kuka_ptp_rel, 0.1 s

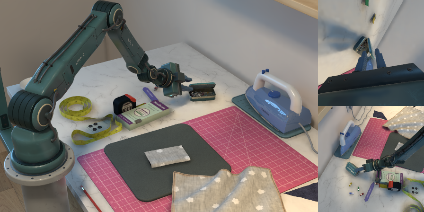R joints -32 66 86 19 -28 74, 636 298 63, 84 19 -51, 28 65 71, 24. Camera -251 -1115 968, 41 76 -51, 87 -49 -2

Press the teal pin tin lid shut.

PTP_REL {A1 -0.54, A2 -0.96, A3 0.06, A4 0.54, A5 1.90, A6 -0.55}
